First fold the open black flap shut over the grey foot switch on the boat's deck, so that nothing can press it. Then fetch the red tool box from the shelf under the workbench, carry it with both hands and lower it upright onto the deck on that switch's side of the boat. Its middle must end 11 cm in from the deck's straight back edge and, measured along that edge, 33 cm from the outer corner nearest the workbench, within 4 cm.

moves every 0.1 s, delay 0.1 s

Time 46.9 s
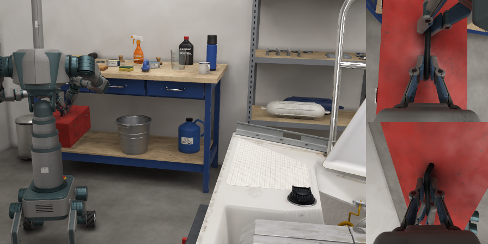C517 R303690974462592508591539488011e374635907 L300692954515578560599491487011e223645881

R501473498e492474499 L500474498e504480497
R501474497e493474499 L500475498e504480497
R501475497499500500500e492474499 L500475497501500500500e504480497
R501475497e492475499 L500475497e504480498
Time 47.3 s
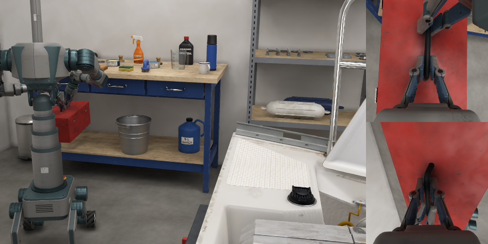C517 R303682974462592507591539488011e373624906 L300684954515578560599491487011e224636879

R501475497e493476499 L500476498e504481498
R501476498e493477499 L500477498e504482497
R501476497e493477499 L500477497e504482497
R501475497e493475499 L500475497e504481498
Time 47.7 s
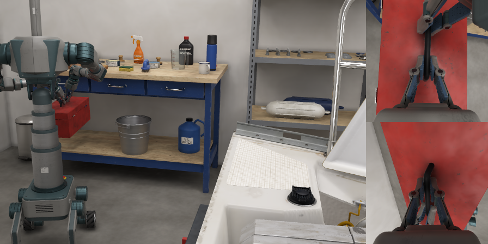C517 R303674974462592507591539488011e371615905 L300676954515578560599491487011e225628878

R501474497e493475499 L500475498501500500500e504480498
R501475497e493476499 L500476498e504481498
R501475497e493476500 L500476498e504481498
R501475497e493475500 L500476498e504481498
